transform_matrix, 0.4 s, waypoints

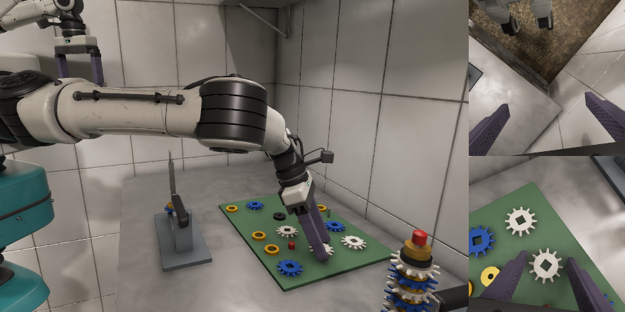R 375 -649 877, 2 -42 -91, -100 -5 0, 67. L 427 107 1200, 0 0 -100, 0 100 0, 128. Base. Camera -247 -697 1272, 88 38 -29, 39 -92 -1
right matrix: 0.047 -0.999 0.022 0.375 -0.904 -0.052 -0.424 -0.649 0.425 0.000 -0.905 0.877; gripper: 0.067
left matrix: -1.000 -0.002 0.001 0.427 -0.002 1.000 -0.001 0.107 -0.001 -0.001 -1.000 1.200; gripper: 0.128
base: 0.000 0.000 0.000

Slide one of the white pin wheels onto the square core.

right matrix: 0.055 -0.998 0.026 0.375 -0.904 -0.061 -0.424 -0.648 0.425 0.000 -0.905 0.878; gripper: 0.052
